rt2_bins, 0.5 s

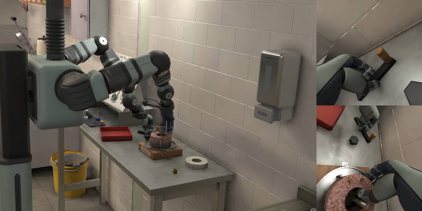R 528 37 824, -19 -19 -96, 68 68 -27, 27, tips 13 19 105, 18 59 105, 3 59 106, -10 59 103. L 564 246 761, 10 -9 -99, -90 -44 -5, 12, tips 13 -27 104, 18 -52 105, 3 -51 105, -10 -49 102. Base. Camera -336 -1463 1394, 47 85 -25, 88 -47 5

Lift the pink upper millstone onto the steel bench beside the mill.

0 128 128 128 128 128 128 188 128 128 128 128 126 128 128 123 128 128 122 128 128 128 128 128 128 128 190 128 135 129 128 122 129 128 123 128 128 123 128 128 128 128
